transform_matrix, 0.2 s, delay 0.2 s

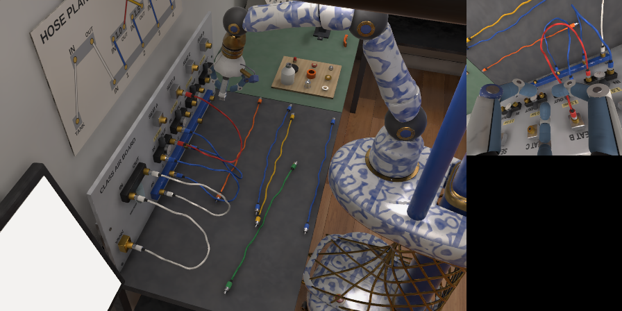R 562 145 1112, 17 1 -99, 65 75 12, 28, tips 0 -21 132, 18 11 132, -19 13 133. Base. Camera -54 1099 2029, 36 -59 -72, -86 -52 -1
matrix: -0.744 0.646 0.167 0.562 0.657 0.754 0.010 0.145 -0.119 0.117 -0.986 1.112; gripper: 0.028; thumb: 0.000 -0.021 0.132; index: 0.018 0.011 0.132; middle: -0.019 0.013 0.133
base: 0.000 0.000 0.000

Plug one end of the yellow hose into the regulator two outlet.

matrix: -0.310 0.935 0.173 0.524 0.938 0.330 -0.102 0.048 -0.153 0.131 -0.980 1.051; gripper: 0.026; middle: -0.019 0.010 0.132
